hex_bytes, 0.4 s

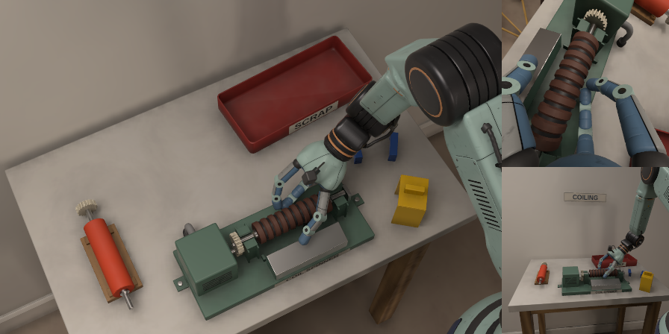R 50 1237 590, -60 70 -39, -45 11 89, 49, tips 0 -77 146, 8 5 146, -9 5 146. Base. Camera 2109, -1 88 48, 100 1 0

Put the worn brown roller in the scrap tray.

7F4801808800800800D598009ED80C7517857638BE786765800800800
